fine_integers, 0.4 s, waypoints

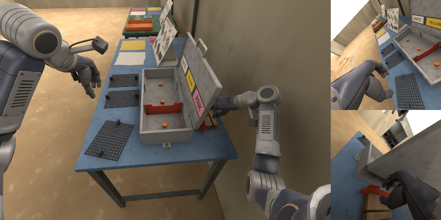R 547 -286 116, 30 16 -94, 38 89 27, 22, tips 15 28 125, 23 65 126, 6 65 125, -10 40 66, -21 40 59. L 532 166 323, 0 0 -100, -100 0 0, 40, tips 15 -19 125, 24 -74 126, 6 -74 125, -10 -40 66, -21 -39 60. Base. Head -8 45. Camera 115 -12 616, 70 -10 -71, -14 -99 0
54747,-28561,11595,6123,27896,3296,2233,1455,2785,12464,2319,6546,12571,588,6490,12520,-1001,3991,6611,-2129,3961,5909,53164,16559,32312,22189,-22212,-37,4015,1468,-1916,12453,2384,-7437,12565,620,-7424,12511,-986,-4046,6581,-2148,-3935,5988,0,0,0,-1391,7864

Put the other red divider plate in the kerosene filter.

61926,-26933,9654,-271,27446,4928,2284,1401,2772,12462,2264,6578,12575,586,6495,12517,-1015,3992,6544,-2096,3963,5909,53145,16585,32323,22191,-22213,-32,4025,1479,-1840,12452,2381,-7442,12563,617,-7429,12507,-989,-4050,6577,-2130,-3934,6003,11,1,-1,-1368,7864
